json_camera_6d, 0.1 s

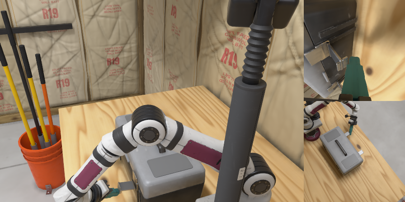R -117 297 874, 35 26 90, -72 69 9, 0. Camera 1631, 0 -87 -49
{"arm": {"position": [-0.117, 0.297, 0.874], "rotation": [0.595, 0.682, -0.426, -0.723, 0.685, 0.087], "gripper": 0.000}}

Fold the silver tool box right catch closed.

{"arm": {"position": [-0.116, 0.272, 0.859], "rotation": [0.593, 0.681, -0.430, -0.721, 0.686, 0.092], "gripper": 0.000}}
